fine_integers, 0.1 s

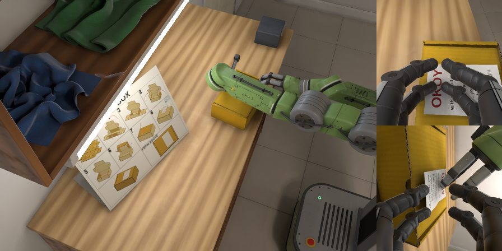R 572 -77 978, 92 1 -40, 40 -6 92, 25, tips 18 -21 146, 18 21 147, -18 21 146, -18 -20 146. L 678 -99 964, -8 -71 -70, -99 13 -2, 4, tips 18 10 147, 18 -10 146, -18 -11 146, -18 10 146. Base. Camera 488 885 1999, 22 -55 -81, -93 -38 0
57168,-7728,97777,15509,14765,10318,2550,1814,-2064,14643,1842,2086,14651,-1842,2065,14645,-1842,-2048,14638,67847,-9887,96389,16216,-18637,6979,377,1840,998,14669,1842,-979,14650,-1842,-1075,14619,-1842,1019,14649,0,0,0

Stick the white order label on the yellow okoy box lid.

57108,-7905,97914,15529,14774,10314,2585,1809,-2083,14646,1842,2132,14620,-1842,2015,14640,-1842,-2045,14620,67592,-9804,95099,16229,-18602,6798,360,1841,994,14670,1842,-1003,14660,-1842,-1975,15019,-1842,1048,14764,7,-11,0
